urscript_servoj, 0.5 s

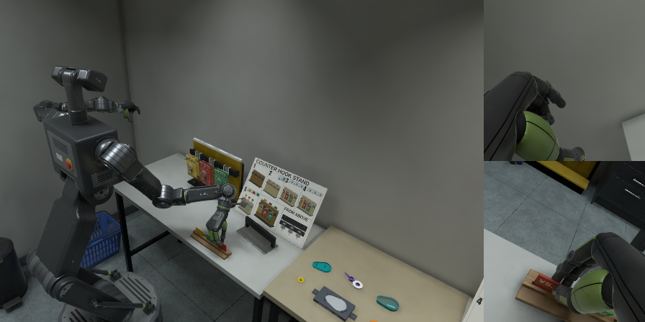R joints 33 -2 51 82 -65 -114 122, 307 -502 821, 0 -22 -98, -100 2 0, 0, tips 15 41 124, 23 54 125, 7 54 125, -10 40 59, -21 40 53. L joints 38 81 -32 137 30 -67 68, 474 328 1123, 50 7 -86, -86 -12 -50, 38, tips 15 -10 124, 15 -83 126, 6 -44 74, -10 -41 66, -21 -39 59. Torso joints 470. Base. Camera -525 -1249 1829, 69 55 -47, 64 -77 5
servoj([0.5725, -0.0262, 0.8919, 1.4291, -1.1327, -1.9844, 2.1249]) # right
rq_move(255) # right
set_thumb([0.015, 0.041, 0.124]) # right
set_index([0.023, 0.054, 0.125]) # right
set_middle([0.007, 0.054, 0.125]) # right
set_ring([-0.010, 0.040, 0.059]) # right
set_little([-0.021, 0.040, 0.053]) # right
servoj([0.6640, 1.4136, -0.5565, 2.3888, 0.5173, -1.1708, 1.1905]) # left
rq_move(154) # left
set_thumb([0.015, -0.010, 0.124]) # left
set_index([0.015, -0.083, 0.126]) # left
set_middle([0.006, -0.044, 0.074]) # left
set_ring([-0.010, -0.041, 0.066]) # left
set_little([-0.021, -0.039, 0.059]) # left
set_torso([0.470])
set_base([0.000, 0.000, 0.0000])

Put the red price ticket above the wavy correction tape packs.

servoj([0.5401, -0.0538, 0.7699, 1.5955, -1.1510, -2.0025, 1.9358]) # right
set_thumb([0.017, 0.057, 0.117]) # right
set_index([0.022, 0.047, 0.122]) # right
set_middle([0.005, 0.044, 0.121]) # right
set_ring([-0.010, 0.041, 0.057]) # right
set_little([-0.021, 0.041, 0.052]) # right
servoj([0.6632, 1.4146, -0.5566, 2.3894, 0.5164, -1.1700, 1.1917]) # left
